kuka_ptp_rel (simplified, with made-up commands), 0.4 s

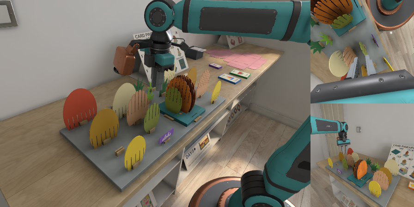R joints -41 -13 106 0 86 -49, 408 304 218, 0 0 -100, -100 -1 0, 20. Camera -91 628 520, 71 -46 -53, -51 -86 6

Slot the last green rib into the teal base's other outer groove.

PTP_REL {A1 -1.14, A2 0.41, A3 2.52, A4 -0.29, A5 -2.72, A6 -10.43}
